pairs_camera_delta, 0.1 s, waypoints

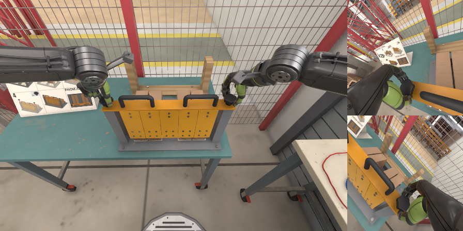R 207 -62 551, 1 64 77, -31 -73 61, 39, tips 14 21 124, 24 75 125, 7 75 125, -10 40 63, -21 39 57. L -243 -56 547, 0 64 77, 66 58 -48, 38, tips 15 -22 124, 23 -75 125, 6 -74 125, -10 -40 59, -21 -40 54. Base. Head 0 50. Camera 683, 0 -64 -77

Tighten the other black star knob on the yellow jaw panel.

R: position x=-1 y=-2 z=-1 rotation rx=+0.5 ry=+15.1 rz=+18.0 grip=-14 thumb thumb_x=+2 thumb_y=+19 thumb_z=-4 index index_x=-1 index_y=-11 index_z=-2 middle middle_x=-1 middle_y=-12 middle_z=-4 ring ring_x=+0 ring_y=+0 ring_z=-2 little little_x=+1 little_y=+1 little_z=-2 | L: position x=+0 y=+0 z=+0 rotation rx=+0.5 ry=+15.1 rz=+18.0 grip=-14 thumb thumb_x=+1 thumb_y=-18 thumb_z=-4 index index_x=-1 index_y=+10 index_z=-2 middle middle_x=+0 middle_y=+8 middle_z=-2 ring ring_x=+0 ring_y=+0 ring_z=+0 little little_x=+0 little_y=+0 little_z=-1 | base forward=+0 left=+0 turn_left=+0.0 | head pan=+0.5 tilt=-0.2
